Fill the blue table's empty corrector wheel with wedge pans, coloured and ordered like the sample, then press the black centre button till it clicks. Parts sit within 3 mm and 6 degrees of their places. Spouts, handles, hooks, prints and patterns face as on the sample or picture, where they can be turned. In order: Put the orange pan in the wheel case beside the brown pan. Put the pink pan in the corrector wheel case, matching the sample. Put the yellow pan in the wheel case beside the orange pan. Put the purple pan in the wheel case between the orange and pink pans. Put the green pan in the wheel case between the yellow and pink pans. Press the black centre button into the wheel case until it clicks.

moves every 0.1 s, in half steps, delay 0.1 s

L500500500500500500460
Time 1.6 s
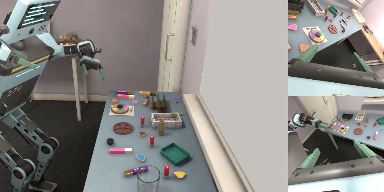C526 R385583486562556555564504423110e353607402 L439624557539550422431460440110e392616671

L512506503506504498460
L528516506517508493460
L541530509525512492460
L553542514527516492466
L559552516527518492500
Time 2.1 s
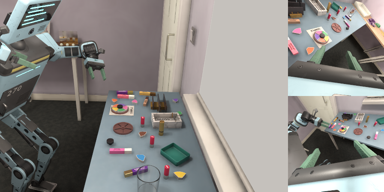C526 R385583486562556555564504423110e353607402 L445629559536558427425472440060e396620668

L559558516527518492500
L555562514527518490500
L553566514527520490500
L545566513525520490500
L537566511523518490500
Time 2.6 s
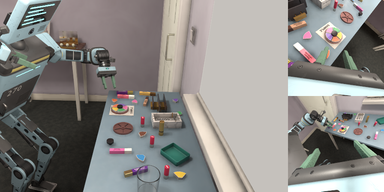C526 R385583486562556555564504423110e353607402 L460645563529572437413492451047e404628660

L525558508520516495500
L516548503516514501500
L508530501510508503500
L502512500
L500502502
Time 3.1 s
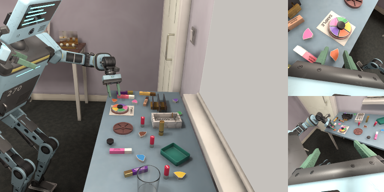C526 R385583485562556555564504423110e353607402 L466658564523580444408500461047e408632655

hold
hold
L500510500
L500528500500500500496
L500534502
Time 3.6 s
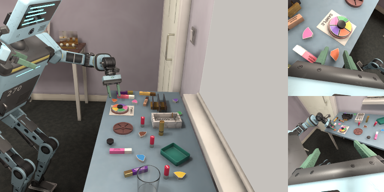C526 R385583486562556555564504423110e353607402 L466659564524580445408500461047e407633655

L500528500
L500518500
hold
hold
L500500500500500500496
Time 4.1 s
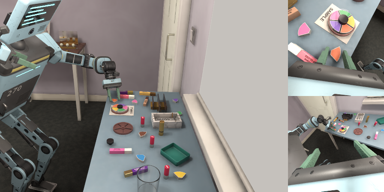C526 R385583486562556555564504423110e353607402 L465665564524580445408500461043e406635655

hold
hold
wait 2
L500498500500500500496
hold
L500500500500500500496
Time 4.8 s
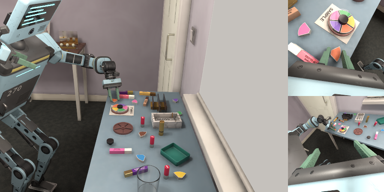C526 R385583486562556555564504423110e353607402 L465665564524580445408500461035e406635655

hold
L500500500500500500496
hold
hold
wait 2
L500478500500494500500
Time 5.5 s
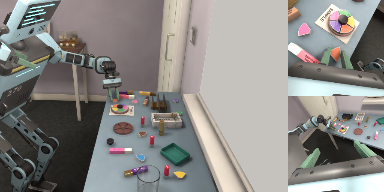C526 R385583486562556555564504423110e353607402 L465664564524580445408500461031e406635655

L498454496500488500500
L491442481500480500500
L483444463500472500500e528490478
L474454444502468500500
L469464434500468500500
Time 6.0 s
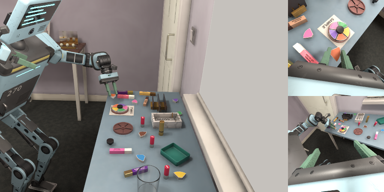C526 R385583486562556555564504423110e353607402 L463652559533580450416500445031e410632653

L465476427500466500500
L465486427500466500500
L467492431500468500500
L472494444500468500500
L483498463500470500500
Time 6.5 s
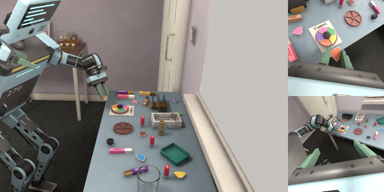C526 R385583485562556555564504423110e353607402 L454647540546580462437500423031e422637633

L491500481500476500500
L496502494500486500500
L498500498
hold
hold
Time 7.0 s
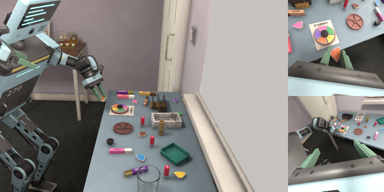C526 R385583486562556555564504423110e353607402 L452647536552580469449500414031e425639622

hold
B501498501
B502495504
B504492507
B506489510
B508485513
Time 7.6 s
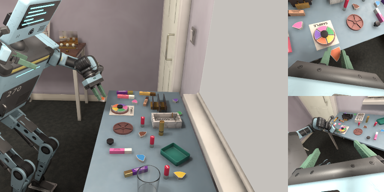C526 R386583484561556556565504424110e354607400 L452647536552580470450500413031e425639621

B510482516
B512479519
B513476521
B515474523
B516472525
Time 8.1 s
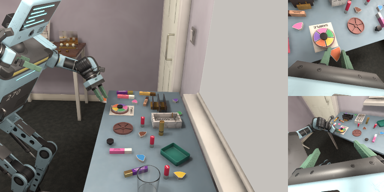C526 R393583477557556560570504429110e366607392 L455647533554580473456500410031e422639616

B517470527
B518467529
B520465531
B520464532
B521463533
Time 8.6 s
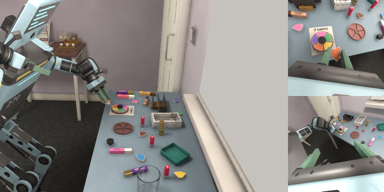C526 R406583465550556566578504438110e391607376 L461647528557580480467500406031e418639607

B522463534
B522462535
B522461535
B522461534
B522461534
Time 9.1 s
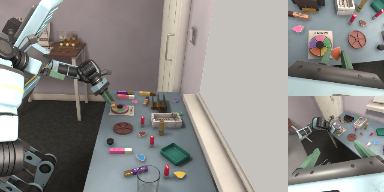C526 R420583455542556571585504447110e413607367 L467647524559580487478500402031e416639598

B521462534
B521463534
B521464532
B520465531
B518467529
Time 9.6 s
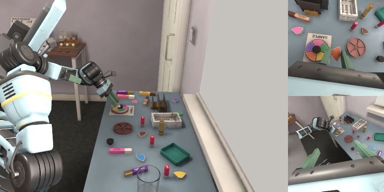C526 R436583447532556576591504458110e440607358 L474647521560580494491500400031e414639588

B517469528
B516471526
B515473524
B514476521
B512479519
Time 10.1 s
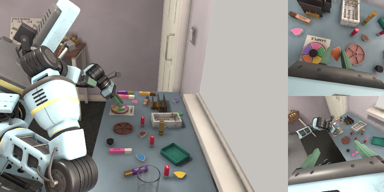C526 R451583441524556579595504468110e467607353 L481647519560580501501500400031e413639578

B510482517
B508484514
B507487511
B505491508
B503494505
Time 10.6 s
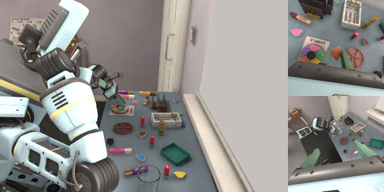C526 R458583439520556580596504473110e478607351 L484647518560580504506500400031e413639574

hold
hold
hold
hold
hold
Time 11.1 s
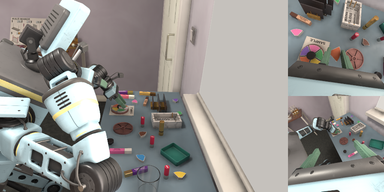C526 R458583439520556580596504473110e478607351 L483647518560580504507500400031e413639574

hold
L504486478500488500500e533478486
L509474457500474500500e566452469
L515478437502466500500e586438452
L515494427500464500500e587438438
L516512423500464500500e579442430
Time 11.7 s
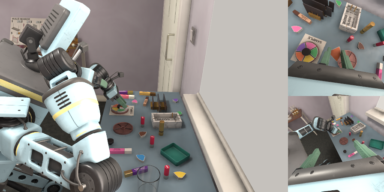C526 R458583439520556580596504473110e478607351 L485644510559580513522500402031e425631568

L515526427500464500500e570448423
L513540435500462500500e558460422
L510550445500462500500e545476427
L507550464500466500500e530486442
L503546480498472500500e519492459
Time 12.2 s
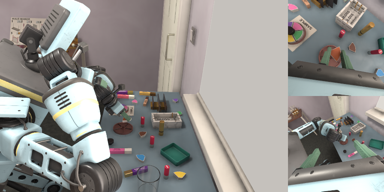C526 R458583439520556580596504473110e478607351 L489652491551580533554500416031e442619547

L501528492498484500500
L498510498
hold
hold
L500512500e500498500
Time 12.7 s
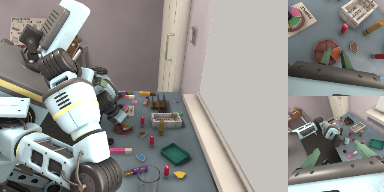C526 R458583439520556580596504473110e478607351 L489658488546580539565500424031e445618542

L500524498e500498502
L500524498e502492498
L500516500e502490498
L500508500
hold
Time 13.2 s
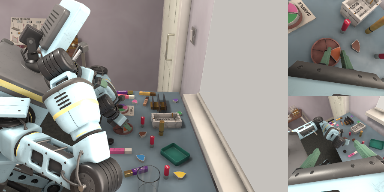C526 R458583439520556580596504473110e478607351 L489662488546580539565500424031e445617542

hold
hold
L500500500500500500510
L500500500500500500506
hold
hold
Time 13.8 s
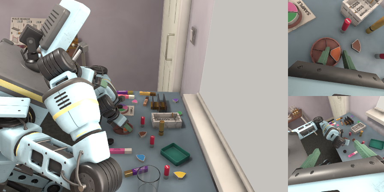C526 R458583439520556580596504473110e478607351 L489663488546580539565500424037e445617542

hold
hold
L500484500500506500500e502474506
L502468502500514500511e501446512
L503466508502524498500e492444531
L501476514502532498500e483458543
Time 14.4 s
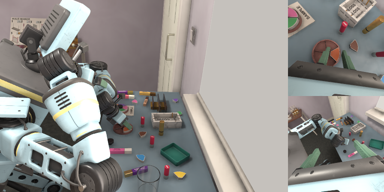C526 R458583439520556580596504473110e478607351 L490658488549579536559500419046e445611543

L502482522500536500500
L504484530500538500500
L505486538500538498500
L505486544500536498500
L504488550500536498500
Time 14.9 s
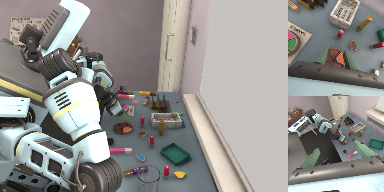C526 R458583439520556580596504473110e478607351 L490654496560578518529500404048e438604558

L504488556500536498500
L506492561498536498500e426490573
L505492565498536498500
L505494567500538498500
L507494571500538498500
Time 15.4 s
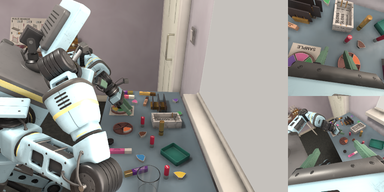C526 R458583439520556580596504473110e479607351 L492651512564577497495500400048e419602578

L507500573498536498500
L505500573498536498500e427496537
L505502571500538498500e438494528
L507500571500538498500e446498522
L505504571498538498500e459506515
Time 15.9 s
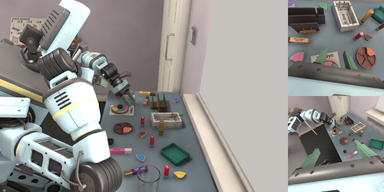C526 R458583439520556580596504473110e478607351 L494651532560576475462500408048e400601590

L505506569498538498500
L505506565500536496500
L503510562500538498500
L504510556498538498500
L504510550498538498500
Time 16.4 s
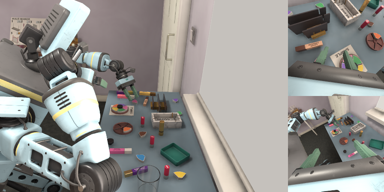C526 R458583439520556580596504473110e478607351 L495653550549574455433500426048e393605592

L503512544498538498500
L501514540498538498500
L502516532498538498500
L500516524500536498500
L499516514500534498500
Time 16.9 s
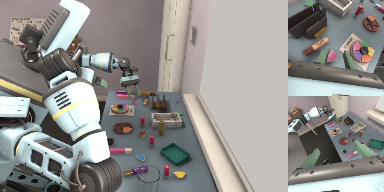C526 R458583439520556580596504473110e478607351 L496656561532572439412500453048e400611589

L499516508498528498500
L500510502498516500500
hold
hold
hold
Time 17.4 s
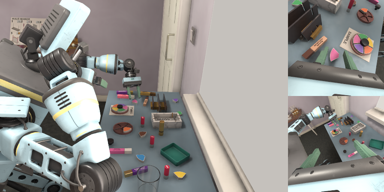C526 R458583439520556580596504473110e478607351 L496659562522571433405500469048e408613585

L500512500502500500500
L500524500502500500496
L500528500
L500522500500500500497
L500514500
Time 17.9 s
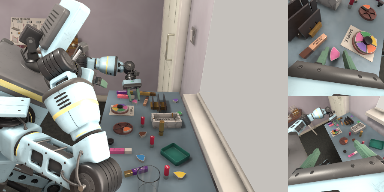C526 R458583439520556580596504473110e478607351 L496664562521572434405500469042e408615585

hold
hold
L500498500500500500496
hold
L500500500500500500496
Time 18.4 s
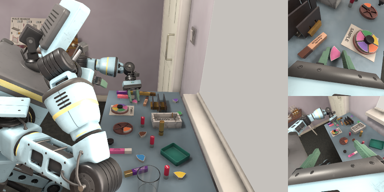C526 R458583439520556580596504473110e478607351 L496664562522572434405500469038e408616585

hold
L500500500500500500496
hold
L500500500500500500496
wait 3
L500484500500494500500
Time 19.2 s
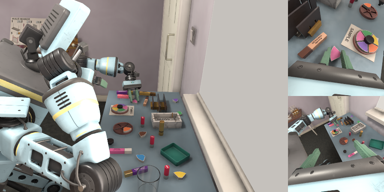C526 R458583439520556580596504473110e478607351 L496664562522572434405500469031e408616585

L500468498500486500500
L500466496500474500500e464478521
L499476492500466500500e452478525
L497480486498462500500e446480524
L497482482498462500500
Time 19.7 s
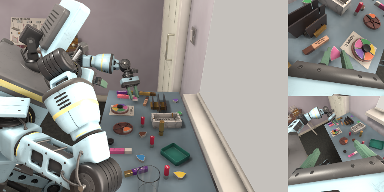C526 R458583439520556580596504473110e478607351 L496658561535572440414500450031e401612589

L496482478500464500500
L494482473500464500500
L492484471500462500500
L492484467500462500500
L493484463500462500500
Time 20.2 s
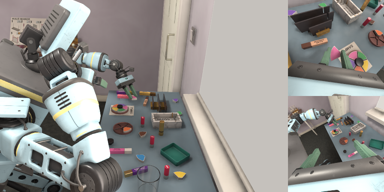C526 R458583439520556580596504473110e478607351 L494653554554572456436500423031e390607593

L491486461500462502500
L489486457500462502500
L489488455500462500500
L489488455500462500500
L487490453500460500500
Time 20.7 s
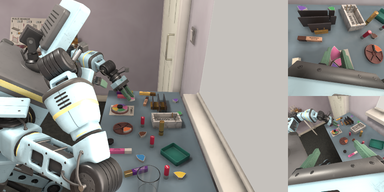C526 R458583439520556580596504473110e478607351 L491649543565572477466501406031e388602594

L487490453500460500500
L489492453500460500500e551494484
L490490451500460500500e562492478
L488492451500462500500e570490469
L486496451500462500500
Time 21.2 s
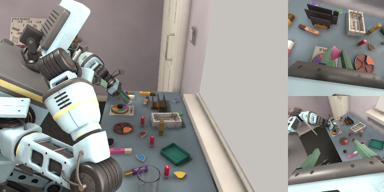C526 R458583439520556580596504473110e478607351 L487646528569572504505500400031e403600588

L486498451500462500500
L486500451500462500500
L487498453500460500500
L487500455500460500500e581498432
L487504455500462500500e576492425
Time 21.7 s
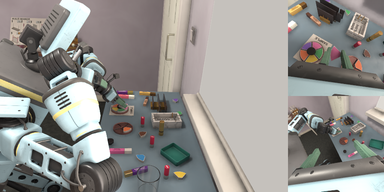C526 R458583439520556580596504473110e478607351 L484646516565572525537500407031e421600577

L487506455500462500500e570484421
L489506459500462500500e560468422
L489510463500462502500e552462418
L489512465500462502500e544460419
L488514467500462500500e536464418
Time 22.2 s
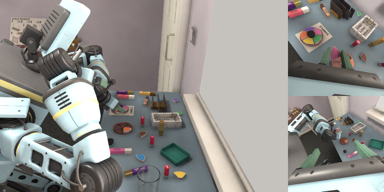C526 R458583439520556580596504473110e479607351 L480648505551572546567500426031e438594556

L490516469500462500500e530466422
L490518475500462500500e523472428
L491520479500462500500e519476429
L493522481500462500500e515478433
L495526486500464500500e511480437
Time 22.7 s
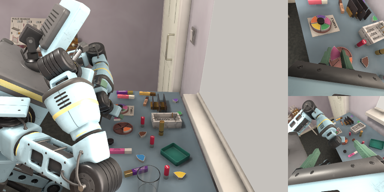C526 R458582439520556580596504473110e478607351 L477654497530572563590500457031e446584532

L495528492500466500500e508490450
L498522496498470500500e505492462
L500512498498482500500
hold
hold
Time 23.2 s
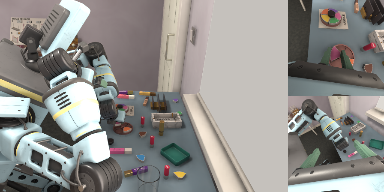C526 R458583439520556580596504473110e478607351 L477659496516572567597500477031e447582524

hold
L498510498
L498520496
L498522498
L500518500
L500510500
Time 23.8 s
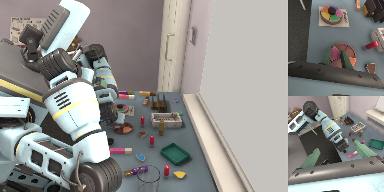C526 R458583439520556580596504473110e478607351 L476662495516572567597500477031e448585523

hold
hold
L500502498500502500510
L500502498500502500506
L500500500500500500500
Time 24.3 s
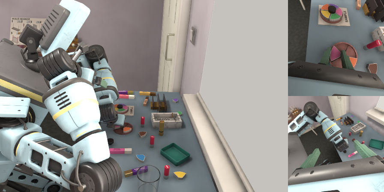C526 R458583439520556580596504473110e478607351 L477663495516572567597500476040e448586523

hold
hold
hold
L500474506
L497448516
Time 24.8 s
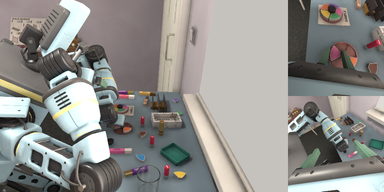C526 R458583439520556580596504473110e478607351 L476663495516572567597500476037e448586523

L489438543
L481442573
L477450589
L477458595500500500540e452458583
L477464597500500500540e446462582
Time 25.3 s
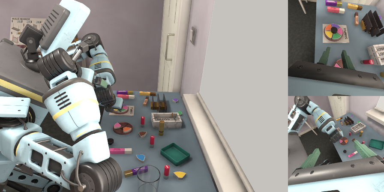C526 R458583439520556580596504473110e478607351 L473648512517572567597500476037e441575538

L475466596500500502540
L475468598500498502540
L475472598502498500540
L475474598
L475474598500500500500
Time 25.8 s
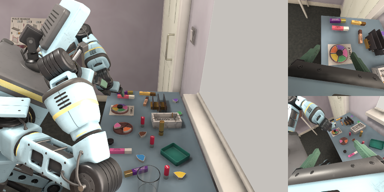C526 R458583439520556580596504473110e478607351 L466639539517572567597500476106e425568561

L475476598e416518580
L477478599e414538582
L477478601e413542572
L477478599e411544562
L475480594e414546552
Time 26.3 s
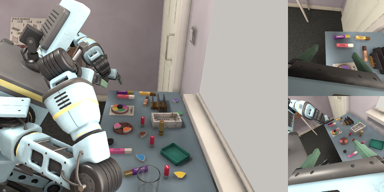C526 R458583439520556580596504473110e478607351 L460633566516572567597500476110e402573582

L477482589e423544540
L482486575e436536529
L488490555e455528519
L494494530
hold
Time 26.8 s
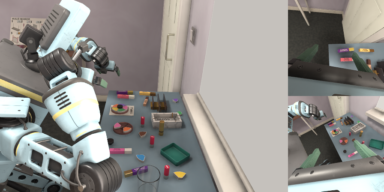C526 R458583439520556580596504473110e478607351 L455629586516572567597500477110e384584592

L500500500
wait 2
B501503498
B502507496
B504512493
B507516489
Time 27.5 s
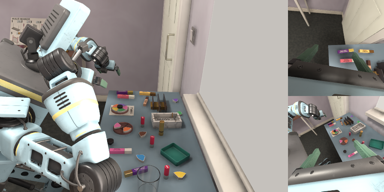C526 R458583439520556580596504473110e478607352 L456628587517572568597500476110e384585594

B509521486
B510525484
B511528482
B513531480
B514533478
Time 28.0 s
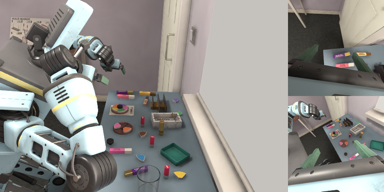C526 R458583447524556579595504468110e474607359 L464629595520572567596500471110e392585605

B514535477
B515537476
B516538476
B516537476
B515536476
